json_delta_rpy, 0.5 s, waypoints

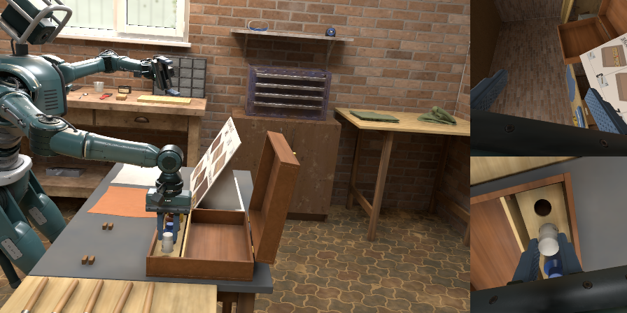R 526 -521 878, 0 0 -100, -99 11 0, 26. L 527 49 1218, 44 -90 -5, 26 18 -95, 110. Base. Camera 521 -1559 1404, 15 95 -28, 99 -14 7

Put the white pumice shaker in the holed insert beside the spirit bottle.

{"right": {"position": {"x": 0.1, "y": 0.0, "z": -1.0}, "grip": 0.19}, "left": {"position": {"x": -56.2, "y": 50.8, "z": -120.4}, "rotation": {"roll": 46.8, "pitch": -19.6, "yaw": -37.0}}}
